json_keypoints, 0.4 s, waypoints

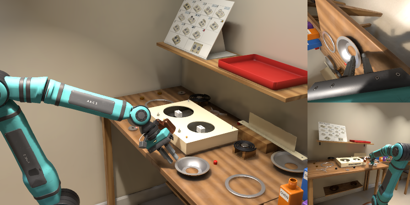R 388 -340 47, 28 -58 -77, -34 69 -64, 21. Base. Camera -606 -1194 826, 67 64 -38, 69 -72 -1
{"arm": {"points": [354.4, -270.5, 138.5, 395.2, -354.0, 59.8, 381.5, -325.9, 33.6]}, "base": [0.0, 0.0, 0.000]}

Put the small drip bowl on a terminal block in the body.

{"arm": {"points": [365.5, -288.2, 113.4, 406.2, -371.6, 34.7, 392.5, -343.6, 8.4]}, "base": [-0.2, 0.2, 0.000]}
